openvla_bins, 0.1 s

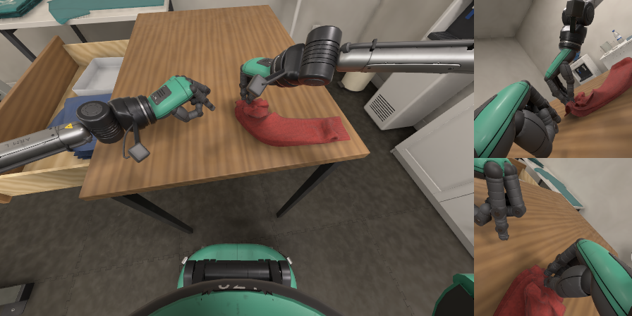R 30 -166 455, -14 33 93, -55 -81 20, 0, tips 15 41 125, 22 54 127, 3 49 126, -13 47 122, -27 49 109. L -68 -128 419, 58 1 81, -57 72 40, 0, tips 21 -44 81, 17 -48 125, 6 -44 74, -10 -40 66, -22 -39 60. Base. Head 0 46. Camera 1186, 0 -51 -86

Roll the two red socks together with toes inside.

129 129 126 132 126 131 0 128 128 128 128 128 128 128 128 128 128 128 128 128 128 128 128 128 128 128 128 128 0 128 128 128 128 128 128 128 128 128 128 128 128 128 128 128 128 128 128 128 128
